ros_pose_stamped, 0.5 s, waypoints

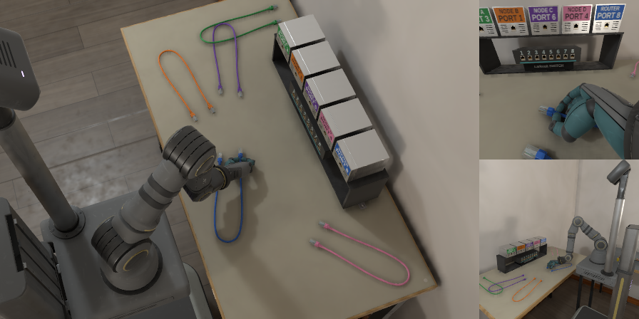R 425 228 806, 28 67 -69, 92 -38 0, 0, tips 15 32 91, 15 47 92, 5 37 57. Base. Camera 123 -491 2351, 17 42 -89, 94 -35 2
pose: {position: {x: 0.4255, y: 0.2275, z: 0.8058}, orientation: {x: -0.766, y: -0.510, z: -0.325, w: 0.218}}
gripper: {position: 0.0000}
thumb: {thumb_x: 0.0147, thumb_y: 0.0317, thumb_z: 0.0906}
index: {index_x: 0.0154, index_y: 0.0473, index_z: 0.0920}
middle: {middle_x: 0.0053, middle_y: 0.0374, middle_z: 0.0565}
base: {forward: 0.0000, left: 0.0000, turn_left: 0.000}

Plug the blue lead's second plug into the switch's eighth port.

pose: {position: {x: 0.4251, y: 0.2283, z: 0.8165}, orientation: {x: -0.765, y: -0.510, z: -0.326, w: 0.218}}
gripper: {position: 0.0003}
thumb: {thumb_x: 0.0167, thumb_y: 0.0459, thumb_z: 0.0814}
index: {index_x: 0.0187, index_y: 0.0334, index_z: 0.0827}
middle: {middle_x: 0.0053, middle_y: 0.0374, middle_z: 0.0526}
base: {forward: 0.0001, left: 0.0006, turn_left: 0.000}
